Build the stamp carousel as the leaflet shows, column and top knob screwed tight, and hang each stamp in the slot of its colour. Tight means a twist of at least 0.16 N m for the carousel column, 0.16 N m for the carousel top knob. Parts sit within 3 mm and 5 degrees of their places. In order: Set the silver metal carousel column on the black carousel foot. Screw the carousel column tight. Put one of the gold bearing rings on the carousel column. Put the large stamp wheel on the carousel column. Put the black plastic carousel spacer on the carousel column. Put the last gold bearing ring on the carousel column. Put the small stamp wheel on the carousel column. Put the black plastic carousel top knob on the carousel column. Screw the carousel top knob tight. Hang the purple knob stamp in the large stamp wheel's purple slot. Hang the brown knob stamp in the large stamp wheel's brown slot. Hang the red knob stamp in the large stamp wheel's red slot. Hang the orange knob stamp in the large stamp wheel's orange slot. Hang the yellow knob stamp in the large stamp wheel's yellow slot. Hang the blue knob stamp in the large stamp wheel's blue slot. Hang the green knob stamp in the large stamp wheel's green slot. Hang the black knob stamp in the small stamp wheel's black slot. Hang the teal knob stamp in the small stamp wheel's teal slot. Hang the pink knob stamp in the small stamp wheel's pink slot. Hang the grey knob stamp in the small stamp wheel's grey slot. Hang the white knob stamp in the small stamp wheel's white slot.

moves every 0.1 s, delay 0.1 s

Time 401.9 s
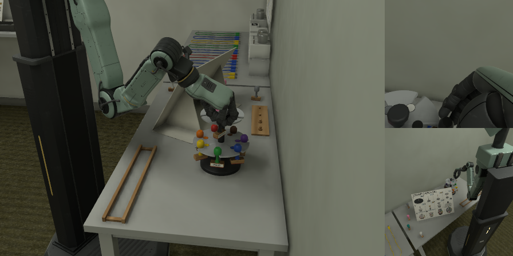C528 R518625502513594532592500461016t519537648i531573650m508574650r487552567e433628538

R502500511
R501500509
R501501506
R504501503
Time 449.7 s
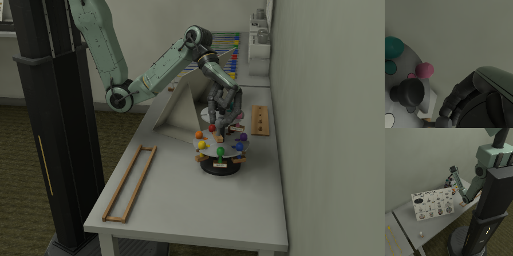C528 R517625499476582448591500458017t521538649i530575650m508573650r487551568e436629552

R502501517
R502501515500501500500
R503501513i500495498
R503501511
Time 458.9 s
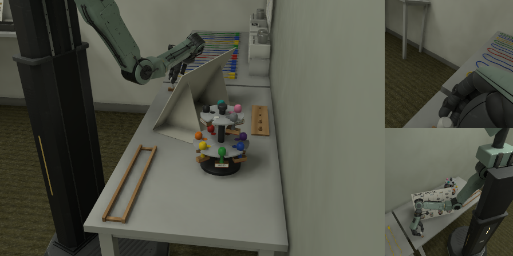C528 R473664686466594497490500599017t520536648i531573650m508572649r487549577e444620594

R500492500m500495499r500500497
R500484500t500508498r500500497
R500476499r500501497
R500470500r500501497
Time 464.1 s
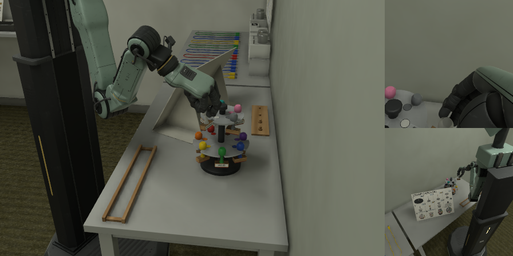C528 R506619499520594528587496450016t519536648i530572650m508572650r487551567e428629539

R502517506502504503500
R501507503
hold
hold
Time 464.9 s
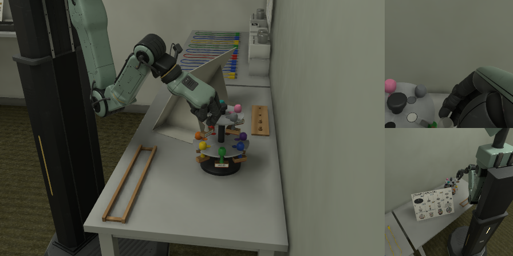C528 R508625503520594528582500443016t519536648i530572650m508572650r487551567e424630546

R508501513
R508501510
R507500509
R505500507
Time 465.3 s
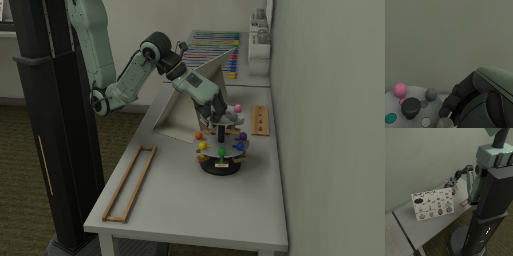C528 R511626509520594527580500440016t519536648i530572650m508572650r487551567e424631548

R504500505
R502502502t501509498
R500503501
hold
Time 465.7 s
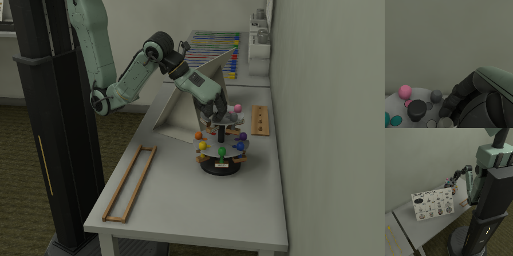C528 R512626510520594527580500441016t519536648i530572650m508572650r487551567e424631549

R500500500
hold
hold
Rt501507499i499496499m500497499
Rt500502500i500499500m500499500
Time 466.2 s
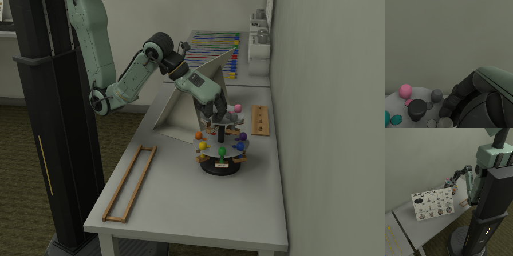C528 R512626511520594527580500441016t519536648i530572650m508572650r487551567e423631549

Rt500499500i500501500m500501500
hold
Ri500501500m500501500
Rt500499500i500501500m500502500
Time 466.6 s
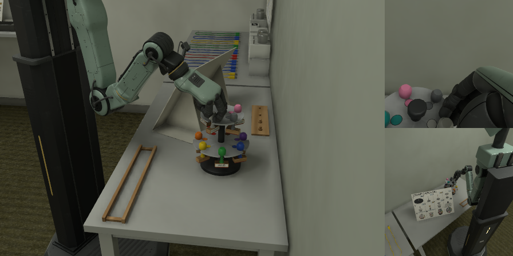C528 R512626510520594527580500441019t519534649i531573650m508573650r487551567e423631549

Rt500497500i500503500m500504500
Rt500493500i500508500m500510500r500499504
Rt500491500i500511500m500515500r500498506
Rt500489500i500512500m500518499r500499506
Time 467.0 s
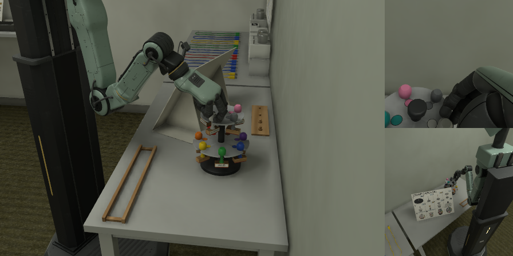C528 R512626511520594527580500441026t519531649i531577650m508577650r487551568e423631549

Ri500509500m500515499r500499507
Rt501496500m500504500r500499506
Rt501500500m500498501r500499505
Ri500501500m500496501
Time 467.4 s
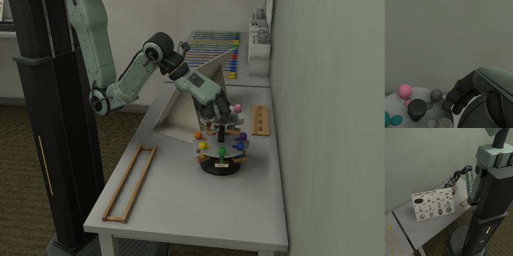C528 R512626510520594527580500441052t519521649i531590650m508595649r487549577e423631549

Rm500497500
Rr500500501
R500499500
R498495498
R497489496
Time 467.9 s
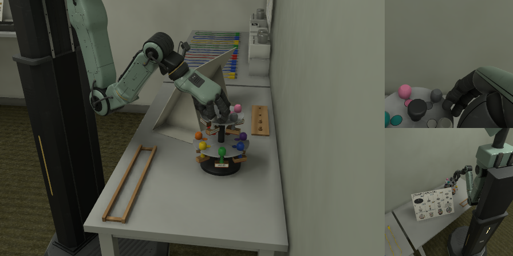C528 R512626511520594527580500441049t520522649i531590650m508591650r487549580e423631549

R495483494500499499500
R493477491499497498500
R488470486497493495500
R484464482496489491500
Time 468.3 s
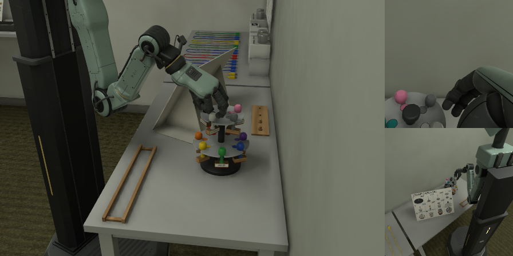C528 R510619508522594527582498442049t520522649i531590650m508591649r487549580e427630545

R482463480496486489500
R481465479497485488500
R482468479498486488500
R484470480499486489500
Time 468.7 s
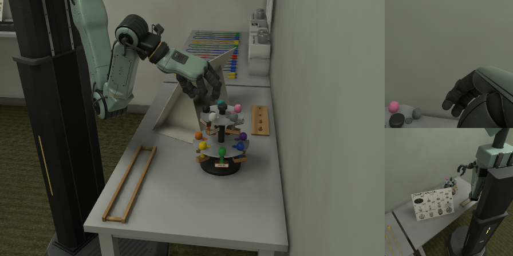C528 R504605501530592526589483457049t520522649i531590650m508591649r487549580e428628534

R486474484499488491500
R489480487500491493500
R494489493500495496500
hold
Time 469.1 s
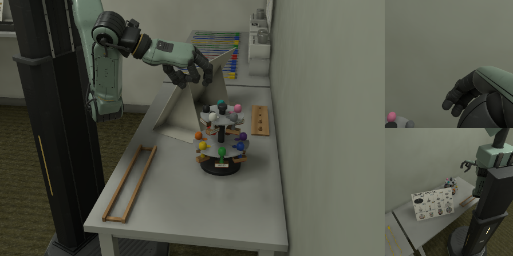C528 R497591492539587531591467476049t520522649i531590650m508591649r487549580e428624522

hold
hold
hold
hold
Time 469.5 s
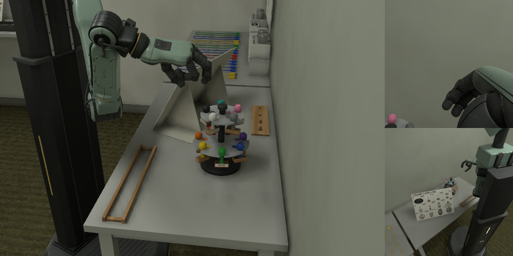C528 R497591492540586532591466477049t520522649i531590650m508591649r487549580e427624521

hold
R500499500
hold
hold
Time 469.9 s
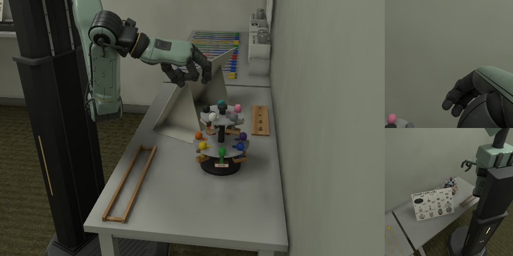C528 R497590492540586532591466477049t520522649i531590650m508591649r487549580e427624521

hold
hold
hold
hold
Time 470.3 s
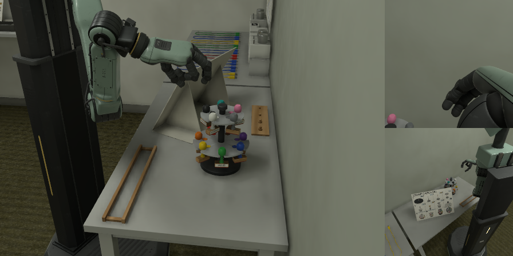C528 R497590492540586532591466477049t520522649i531590650m508591649r487549580e428624521

hold
hold
hold
hold
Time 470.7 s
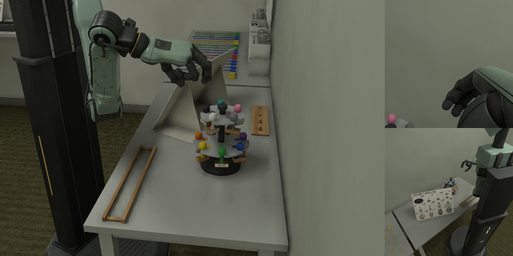C528 R497590492540586532591466477049t520522649i531590650m508591649r487549580e428624521

done
